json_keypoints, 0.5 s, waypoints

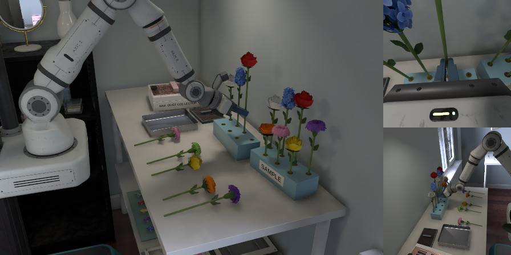R 716 -29 144, 87 4 -48, 4 -100 0, 4. Camera 207 -1132 660, 25 87 -43, 96 -28 -1
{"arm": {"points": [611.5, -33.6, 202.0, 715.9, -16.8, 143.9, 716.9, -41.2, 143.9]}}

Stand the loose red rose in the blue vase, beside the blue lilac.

{"arm": {"points": [612.6, -33.3, 166.6, 717.0, -18.8, 108.3, 717.8, -39.2, 108.3]}}
